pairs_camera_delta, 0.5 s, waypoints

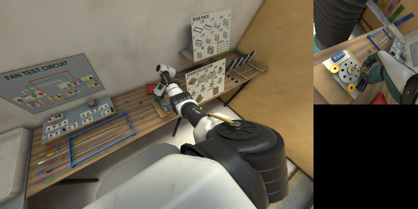R 27 -40 837, 0 57 82, -67 60 -42, 12, tips 16 34 124, 24 62 125, 6 61 125, -10 40 57, -21 40 52. Base. Head -29 55. Camera 1553, 0 -57 -82

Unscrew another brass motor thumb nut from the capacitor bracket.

position x=+1 y=+0 z=-1 rotation rx=+0.0 ry=-0.1 rz=-0.5 grip=-12 thumb thumb_x=-2 thumb_y=+5 thumb_z=-2 index index_x=-1 index_y=-3 index_z=-1 middle middle_x=+0 middle_y=-3 middle_z=-1 ring ring_x=-1 ring_y=+2 ring_z=-1 little little_x=+0 little_y=+2 little_z=-1 | base forward=+0 left=+0 turn_left=+0.0
